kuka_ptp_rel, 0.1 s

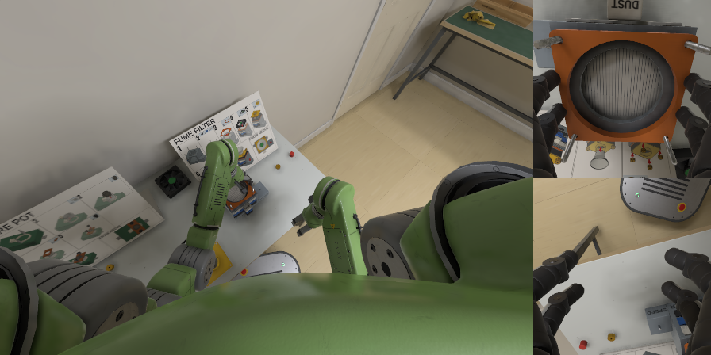R joints -3 -56 41 126 122 145 20, 232 -190 179, 0 0 -100, -26 97 0, 79, tips 18 -48 147, 18 47 146, -18 48 147, -18 -48 147. L joints -21 -9 30 88 124 144 85, 422 63 127, -2 0 -100, -50 86 1, 113, tips 18 65 148, 18 -64 147, -18 -65 147, -18 64 147. Torso joints 812. Base. Camera 93 -11 858, 44 -7 -89, -17 -99 0

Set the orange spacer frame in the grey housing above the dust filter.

R: GRIP(79.6)
L: PTP_REL {A1 0.08, A2 0.10, A3 -0.32, A4 -0.04, A5 0.39, A6 -0.51, A7 0.31}
L: GRIP(98.4)
